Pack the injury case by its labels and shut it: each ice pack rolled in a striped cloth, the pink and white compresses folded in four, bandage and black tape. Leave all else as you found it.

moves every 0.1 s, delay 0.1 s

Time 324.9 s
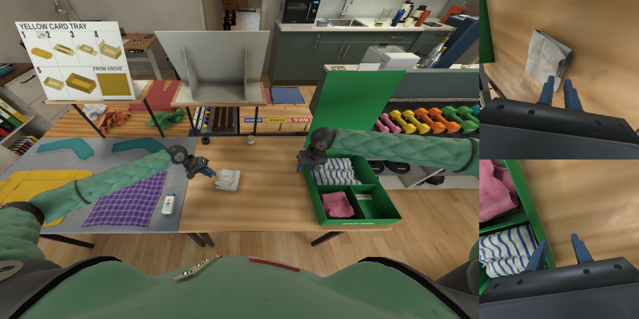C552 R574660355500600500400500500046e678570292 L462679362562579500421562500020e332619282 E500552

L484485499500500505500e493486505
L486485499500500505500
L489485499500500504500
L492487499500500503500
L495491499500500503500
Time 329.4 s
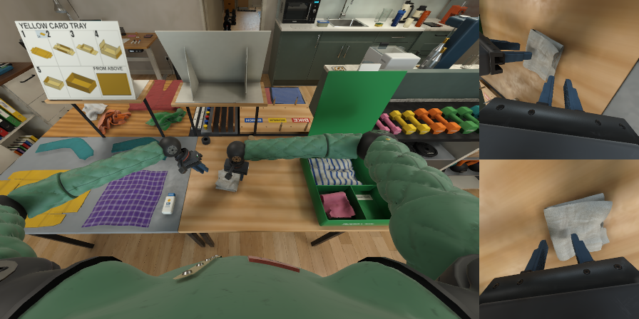C552 R493681358497600501402497519046e618603342 L454671362553585500415553500020e328610282 E500552

R502510499
R502513499
R502513499 L501498499
R502512498
R502509498
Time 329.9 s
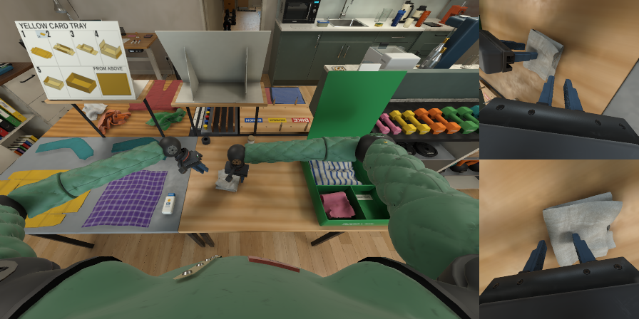C552 R493687358497600501402497519051e618606341 L454670362553585500415553500020e328610282 E500552

R501506499e497501502
hold
R501500499
hold
hold
hold
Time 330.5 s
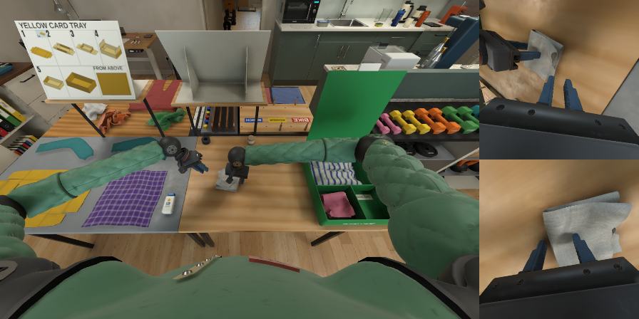C552 R494690358496600501402496519051e618606341 L454670362553585500415553500020e328610283 E500552

hold
R498500500500500500487
R495500500
hold
R499500499
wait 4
R497500500500500500490
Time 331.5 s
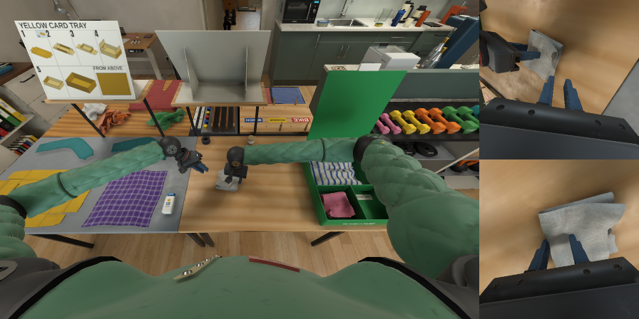C552 R492689358496600501402496519038e616606342 L454670362553585500415553500020e327610283 E500552

R494500500500500500490
R495500500500500500490
R499501499500500500496
hold
hold
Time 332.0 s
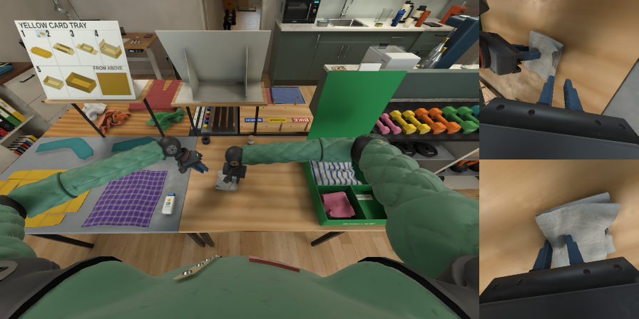C552 R491689358496600501402496519025e615607342 L454670362553585500415553500020e328610282 E500552

hold
hold
R498501499500501499490
R496501500500501499490
R496501500500500500497
hold
